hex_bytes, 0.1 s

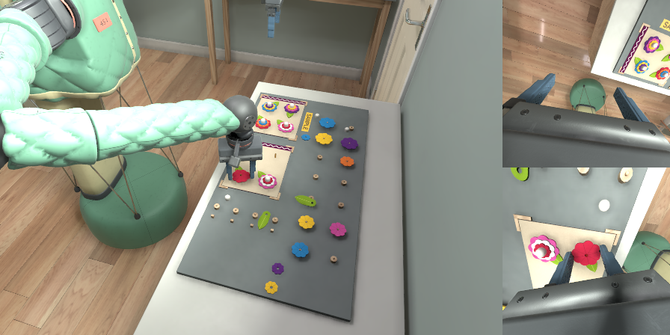R -25 708 653, 1 100 0, -99 1 -10, 50. L 81 531 1192, 0 100 0, -21 0 -98, 110. Camera 739, 0 72 69, 100 0 0

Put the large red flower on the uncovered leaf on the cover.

7FF8078008008008007C8800800800800800800000
